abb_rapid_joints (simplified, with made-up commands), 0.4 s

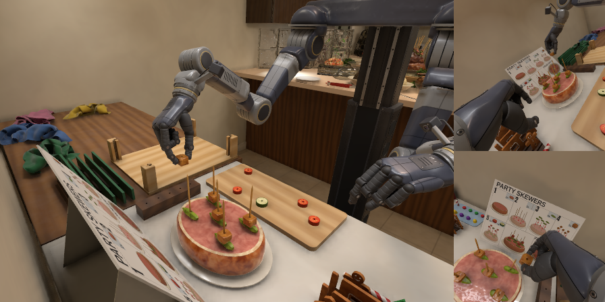R joints 6 54 -9 67 21 -81 13, 673 -136 221, 0 31 -95, 100 0 0, 9, tips 15 30 125, 16 65 126, 6 43 66, -10 41 60, -21 41 54. L joints 6 19 26 105 52 -92 -44, 495 210 193, 27 -40 -88, -78 44 -44, 18, tips 15 -23 125, 16 -70 126, 6 -44 74, -10 -40 66, -22 -39 59. Torso joints 619. Base. Camera 965 328 489, -62 -66 -43, -73 68 1
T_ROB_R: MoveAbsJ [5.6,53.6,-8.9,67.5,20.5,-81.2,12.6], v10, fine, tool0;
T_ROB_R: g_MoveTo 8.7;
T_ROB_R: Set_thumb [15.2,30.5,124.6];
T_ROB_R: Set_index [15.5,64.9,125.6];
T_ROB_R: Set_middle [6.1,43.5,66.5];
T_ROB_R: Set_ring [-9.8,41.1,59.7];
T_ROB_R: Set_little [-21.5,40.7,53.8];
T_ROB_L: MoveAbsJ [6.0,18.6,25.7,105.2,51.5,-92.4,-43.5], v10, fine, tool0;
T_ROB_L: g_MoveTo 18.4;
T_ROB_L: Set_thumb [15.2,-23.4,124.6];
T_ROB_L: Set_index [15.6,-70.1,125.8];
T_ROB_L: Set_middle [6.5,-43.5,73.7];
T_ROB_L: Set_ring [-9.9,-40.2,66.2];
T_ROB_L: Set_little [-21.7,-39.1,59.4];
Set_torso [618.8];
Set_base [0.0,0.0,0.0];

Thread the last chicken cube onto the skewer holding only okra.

T_ROB_R: MoveAbsJ [3.5,53.3,-9.5,66.2,19.4,-79.4,14.4], v60, fine, tool0;
T_ROB_R: g_MoveTo 0.0;
T_ROB_R: Set_thumb [16.0,37.9,122.9];
T_ROB_R: Set_index [16.1,58.4,124.5];
T_ROB_R: Set_middle [6.0,43.5,66.4];
T_ROB_R: Set_ring [-9.9,41.3,59.5];
T_ROB_R: Set_little [-21.1,40.1,54.4];
T_ROB_L: g_MoveTo 18.6;
T_ROB_L: Set_thumb [15.4,-24.0,124.7];
T_ROB_L: Set_index [15.5,-69.9,125.7];
T_ROB_L: Set_middle [6.5,-43.5,73.6];
T_ROB_L: Set_ring [-9.9,-40.1,66.2];
T_ROB_L: Set_little [-21.5,-39.0,59.4];
Set_base [-0.2,-0.1,0.0];
